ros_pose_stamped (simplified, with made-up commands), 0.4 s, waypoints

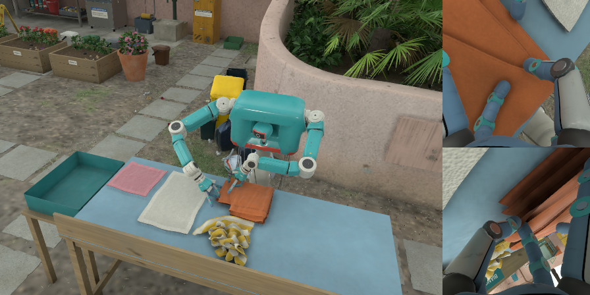R 496 -190 835, 2 72 -70, 4 70 72, 0, tips 0 -2 124, 84 0 118, 0 10 127, -80 0 120. L 374 -129 850, -3 -48 -87, -4 -87 49, 26, tips 0 20 123, 96 0 108, 0 -20 123, -95 0 110. Base. Camera 1909 141 2095, -82 -19 -54, -25 97 5
right_pose: {position: {x: 0.4963, y: -0.1901, z: 0.8347}, orientation: {x: 0.022, y: 0.921, z: 0.388, w: 0.004}}
right_gripper: {position: 0.0000}
right_thumb: {thumb_x: 0.0000, thumb_y: -0.0017, thumb_z: 0.1237}
right_index: {index_x: 0.0841, index_y: 0.0000, index_z: 0.1181}
right_middle: {middle_x: 0.0000, middle_y: 0.0097, middle_z: 0.1269}
right_ring: {ring_x: -0.0805, ring_y: 0.0000, ring_z: 0.1203}
left_pose: {position: {x: 0.3738, y: -0.1290, z: 0.8500}, orientation: {x: 0.968, y: -0.022, z: -0.010, w: 0.251}}
left_gripper: {position: 0.0260}
left_thumb: {thumb_x: 0.0000, thumb_y: 0.0197, thumb_z: 0.1231}
left_index: {index_x: 0.0964, index_y: 0.0000, index_z: 0.1084}
left_middle: {middle_x: 0.0000, middle_y: -0.0196, middle_z: 0.1234}
left_ring: {ring_x: -0.0952, ring_y: 0.0000, ring_z: 0.1096}
base: {forward: 0.0000, left: 0.0000, turn_left: 0.000}

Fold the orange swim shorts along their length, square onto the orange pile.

right_pose: {position: {x: 0.5013, y: -0.1893, z: 0.8358}, orientation: {x: 0.019, y: 0.920, z: 0.390, w: 0.004}}
right_gripper: {position: 0.0004}
right_thumb: {thumb_x: 0.0000, thumb_y: 0.0236, thumb_z: 0.1036}
right_index: {index_x: 0.0849, index_y: 0.0000, index_z: 0.1179}
right_middle: {middle_x: 0.0000, middle_y: -0.0304, middle_z: 0.0925}
right_ring: {ring_x: -0.0835, ring_y: 0.0000, ring_z: 0.1174}
left_pose: {position: {x: 0.3721, y: -0.1294, z: 0.8489}, orientation: {x: 0.968, y: -0.021, z: -0.010, w: 0.251}}
left_gripper: {position: 0.0286}
left_thumb: {thumb_x: 0.0000, thumb_y: 0.0202, thumb_z: 0.1231}
left_index: {index_x: 0.0970, index_y: 0.0000, index_z: 0.1082}
left_middle: {middle_x: 0.0000, middle_y: -0.0223, middle_z: 0.1246}
left_ring: {ring_x: -0.0969, ring_y: 0.0000, ring_z: 0.1088}
